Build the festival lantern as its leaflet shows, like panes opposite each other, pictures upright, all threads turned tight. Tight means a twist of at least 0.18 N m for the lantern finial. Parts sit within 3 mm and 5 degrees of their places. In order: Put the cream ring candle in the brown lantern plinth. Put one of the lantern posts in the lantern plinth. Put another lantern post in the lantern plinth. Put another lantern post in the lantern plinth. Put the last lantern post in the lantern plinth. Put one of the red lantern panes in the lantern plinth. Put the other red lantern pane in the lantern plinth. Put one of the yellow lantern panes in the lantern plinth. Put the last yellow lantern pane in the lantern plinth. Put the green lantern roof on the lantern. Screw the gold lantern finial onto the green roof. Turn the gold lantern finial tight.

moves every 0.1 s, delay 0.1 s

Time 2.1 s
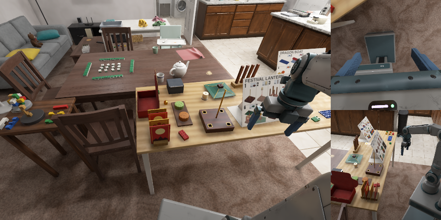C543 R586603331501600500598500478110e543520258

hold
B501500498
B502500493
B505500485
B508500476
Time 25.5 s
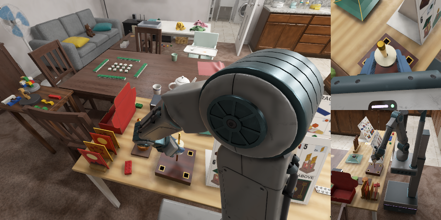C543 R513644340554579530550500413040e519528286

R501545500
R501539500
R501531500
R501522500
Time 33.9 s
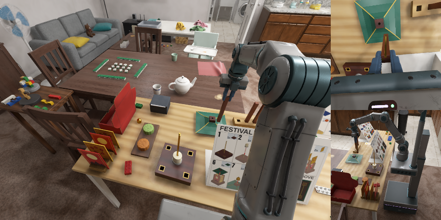C543 R568617390500600500598500480017e554536307

R446488468499503500500
R448489465499503500500
R452491459499503500500
R456493454500503500500
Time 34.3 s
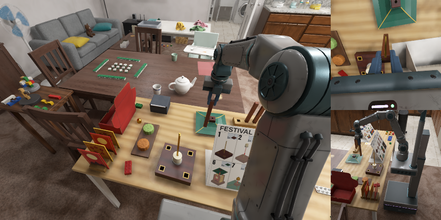C543 R546613376500600500597500475017e545528292

R462497449
R468501446499502500500
R473505443
R476507442
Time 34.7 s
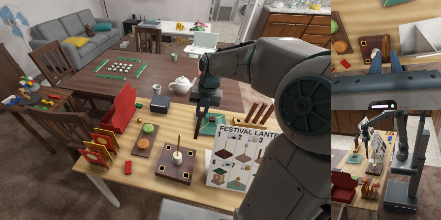C543 R532614354500600500596500472017e541522273

R479508440
R480509440
R482513444
R485516452
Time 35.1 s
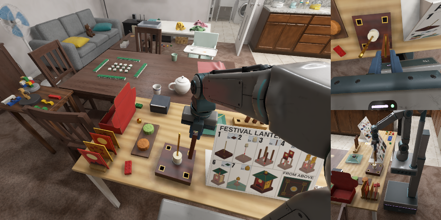C543 R523618330500600500596500472017e538520253

R491521470
R496522487
R499515498
hold
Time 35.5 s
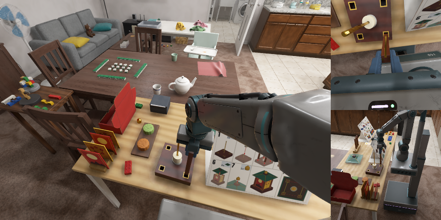C543 R521626321500600500596500472017e538520249

R500500500
hold
R500501501
R500505500
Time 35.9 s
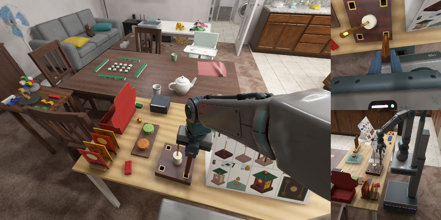C543 R521626322500600500596500472017e538520250

R501510500
R501511500
R500510501
R500509500
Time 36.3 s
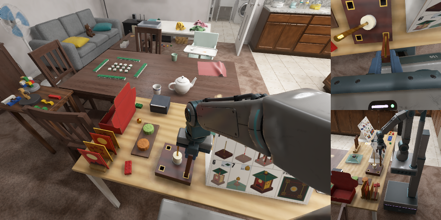C543 R521630322500600500596500472017e538520253

R500509500
R500511500
R500513500
R500513501
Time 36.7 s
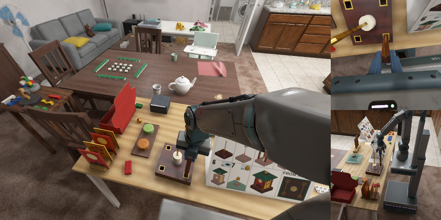C543 R521635322500600500596500472017e538520257

R500511501
R500507500
R500504500
hold
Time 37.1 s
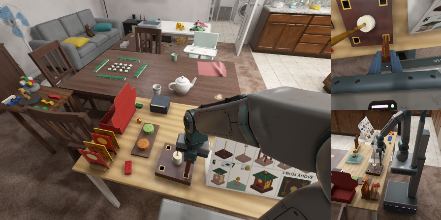C543 R521637322500600500596500473017e538520259

hold
R500504500501501500517
hold
R500502500500500500500
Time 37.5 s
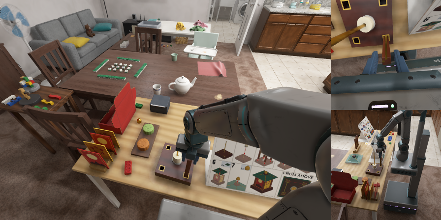C543 R521638322500600500596500472034e538520259

hold
hold
hold
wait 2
R501500500
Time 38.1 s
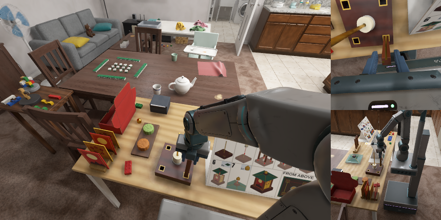C543 R521638322500600500596500472034e538520259

hold
hold
hold
R500487499
R501474500
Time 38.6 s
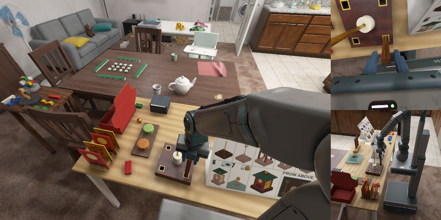C543 R521638322500600500596500472034e538520258

R507463505
R514460512
R525460522
R534462529
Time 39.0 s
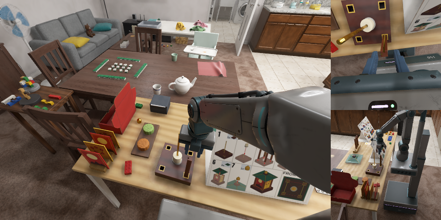C543 R525623325500600500596500472034e538520250

R540463534500500500500
R541464535
R543468535500499500500
R545474536501499500500
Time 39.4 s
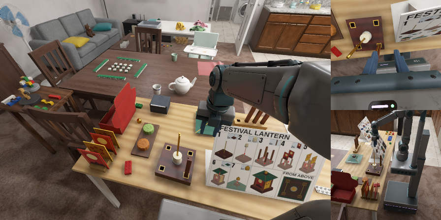C543 R541607338499600500596501472034e540520257

R548482538501499499500
R549489539502498499500
R550498540502497499500
R551506539503497499500
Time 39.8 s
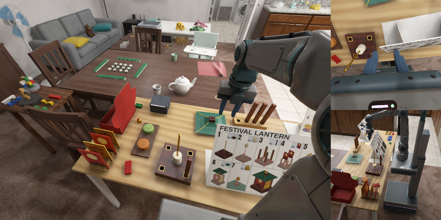C543 R561600354500600502597500475034e545522272

R550512539503497499500
R550515539503497500500
R549517539503497500500
R549518539503497499500e528520540
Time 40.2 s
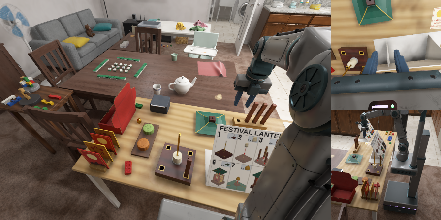C543 R582605370500600504598501479034e553527290

R548519539503498499500
R549520539503498500500
R548521539502498500500
R547521538502498499500
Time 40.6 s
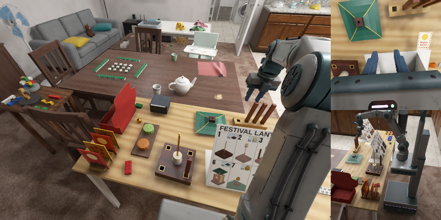C543 R602612386501600507598501483034e566539307

R544520536502498499500
R540519533503498500500
R532515526
R523511518
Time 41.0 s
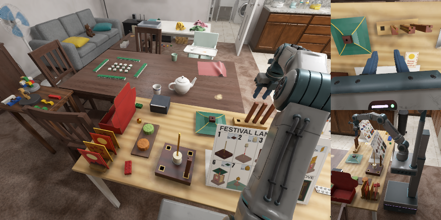C543 R620620400501600509599501486034e577555320

R511505510
R503502504501500499500
hold
hold
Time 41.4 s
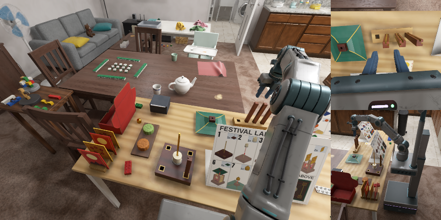C543 R624622404501600510599500486034e579559322

R500512503
R501525505500501500500
R500534505
R500532504500501500500
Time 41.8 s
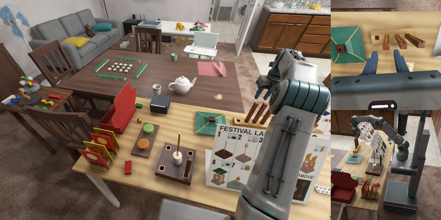C543 R624628405502599510599500485034e580562324

R500527502
R500520501
R500511499
hold
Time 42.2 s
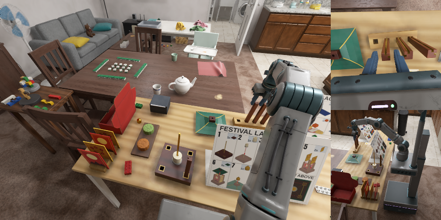C543 R624639406502600510599500485034e580564325

R500500500
hold
hold
hold
R500500500500500500466
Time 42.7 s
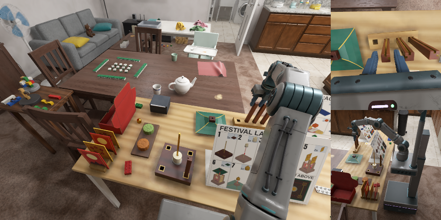C543 R624639406502599510599500485034e581564325

R500500500
hold
hold
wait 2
R500487500
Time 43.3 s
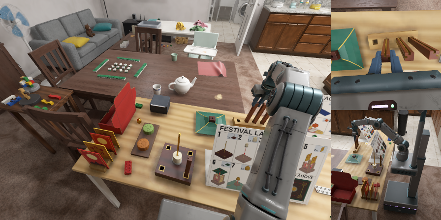C543 R624639406502599510599500485017e580564325

R498475499
R490467496
R478468493500501501500
R462476489500502500500
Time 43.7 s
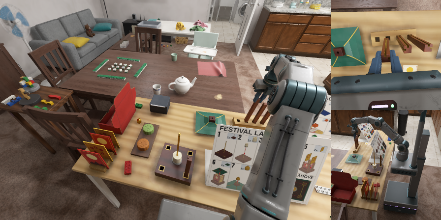C543 R621629405502599510599500485017e579561324

R449485485500502500500
R441491482500502500500
R440491481499502500500
R441491480499502500500
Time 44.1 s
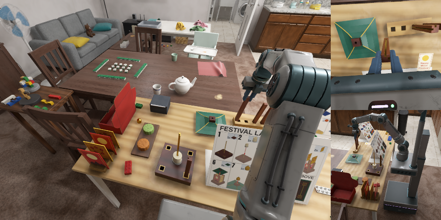C543 R598623397502599511598500481017e564543313

R441491479499502500500
R441492478
R441492477500502500500
R442492476
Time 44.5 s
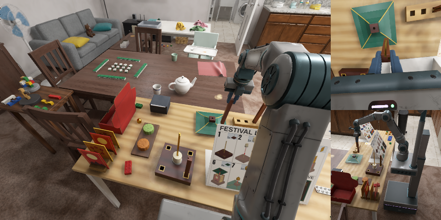C543 R573620388502599511598500478017e552533302

R443491475499502500500
R443491475
R443492474499501501500
R443492474500501501500
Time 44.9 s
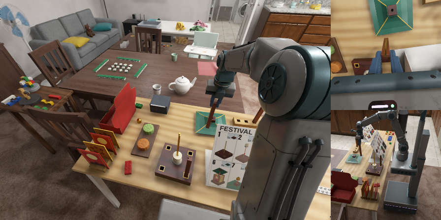C543 R549616378502599510597500476017e543527290

R444492474500501500500
R443492474500501500500
R443492473499502500500
R445493471
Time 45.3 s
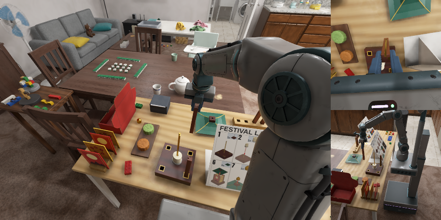C543 R526613367503599510597500474017e538524281

R446495469
R449498464500501500500
R454502458
R462506452
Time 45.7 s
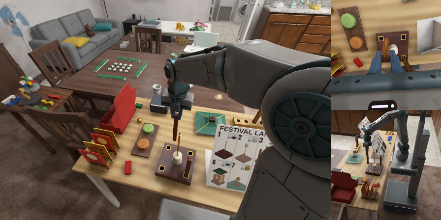C543 R505612353503599510596500472017e535522272

R468511449
R477517450
R484522456
R492525473
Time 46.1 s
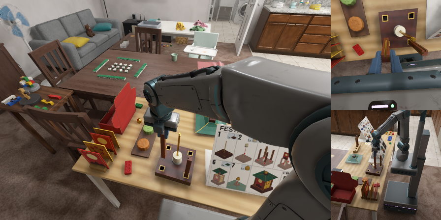C543 R494619333503599511596500473017e536521262

R497524489
R499515498
R500505500500501500500
hold
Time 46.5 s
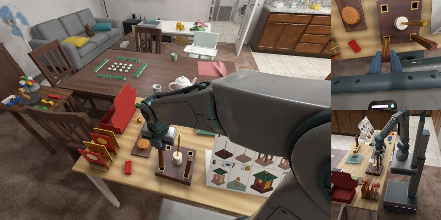C543 R493626330503599510596500472017e535521264

R500500500500500500500
hold
hold
R501505501
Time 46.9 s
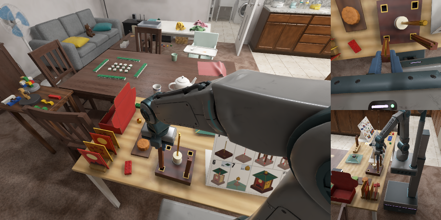C543 R493626330503599510596500472017e535521264

R502510502
R502512501
R501511500
R501510500
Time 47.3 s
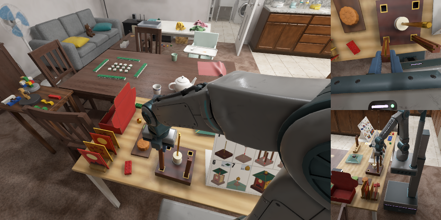C543 R493630330503599510596500472017e534521267

R500509501
R500511500
R500513500
R500513500
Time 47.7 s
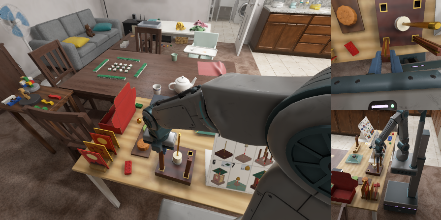C543 R493635330503599510596500472017e533522270

R500512500
R500508500
hold
hold
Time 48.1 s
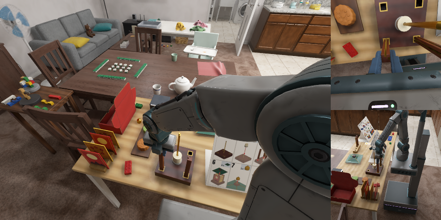C543 R493637330503599510596500472017e532522272

R500505500500499500517
hold
hold
R501499500
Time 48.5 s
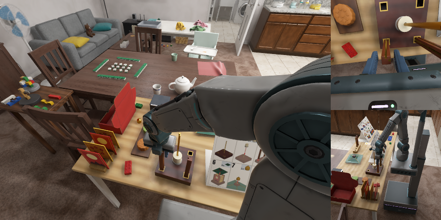C543 R493638330503599510596500473034e532522272

hold
hold
hold
hold
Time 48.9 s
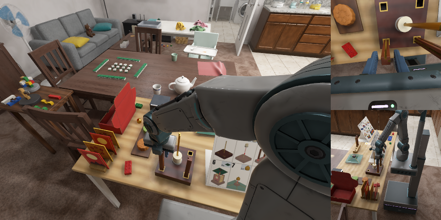C543 R494638330503599510596500473034e532522272

R500487500
R500474502
R501466510
R503466522
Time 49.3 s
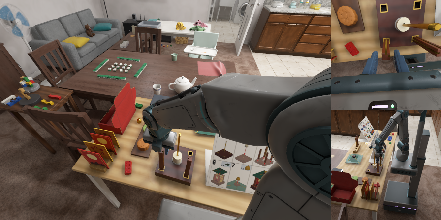C543 R494630332503599511596500473034e534521268

R506471539
R512477551
R522483555
R532487552500500501500
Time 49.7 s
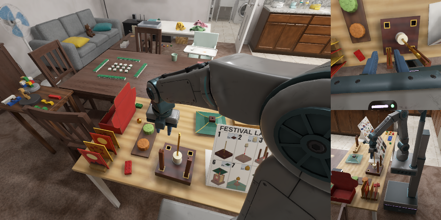C543 R499619350503599510596500473034e534522275

R542491543
R550495536
R556498528
R559501523
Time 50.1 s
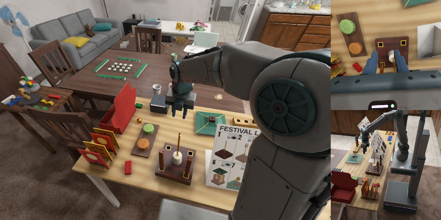C543 R518617366502599510596501473034e537524282

R561502520
R560503519
R560503518
R561503518
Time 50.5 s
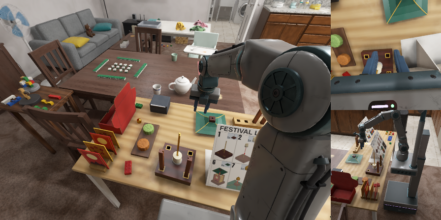C543 R543618374502599510596501473034e542526287

R561503518
R561503519
R560503519
R561503518
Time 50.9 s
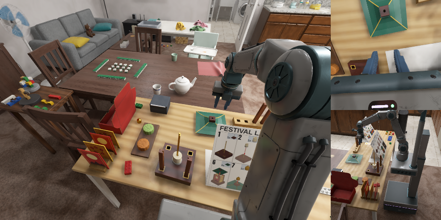C543 R569619381502600510596500473034e550530296

R561503518
R561503518501500500500
R560503518
R560503518
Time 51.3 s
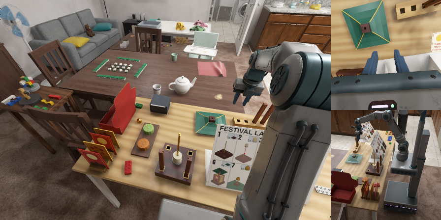C543 R594620389502599510596501473034e560537306

R561503517501500500500
R562504515502499500500
R562504512503497499500
R562503510503496499500
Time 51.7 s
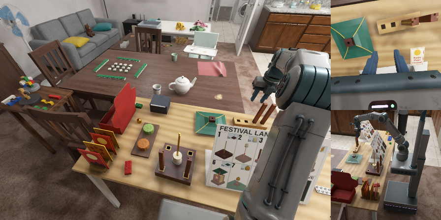C543 R619621395502599512597501475034e574548314

R560502508503495499500
R557503506504494499500
R546503503504495499500
R534501501503496499500
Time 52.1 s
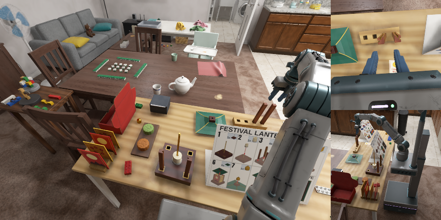C543 R642622398502599516598501483034e588562318

R518500501
hold
R500500500501500500500
hold
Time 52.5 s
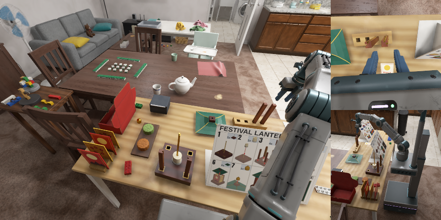C543 R647623398502598517599501485034e592565319

R500500500
hold
hold
R499499500
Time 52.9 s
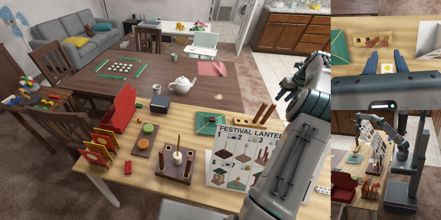C543 R647623398502598518599501485034e592565319

R499499501
hold
hold
hold
R500510504
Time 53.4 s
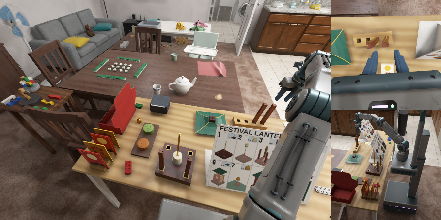C543 R647622398502598518599501485034e591565319

R500519508
R501526510500499499500
R501526509
R500526506
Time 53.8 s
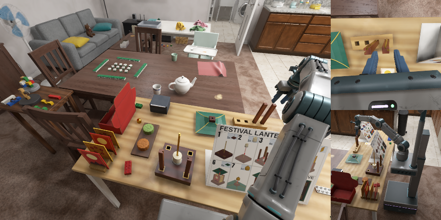C543 R647631402503598518599500486034e592570322

R500525504
R500520501
R500515500
R500508500
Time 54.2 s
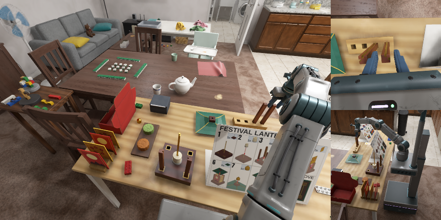C543 R647640403503598518599500486034e593572323

hold
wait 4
R501500499
hold
hold
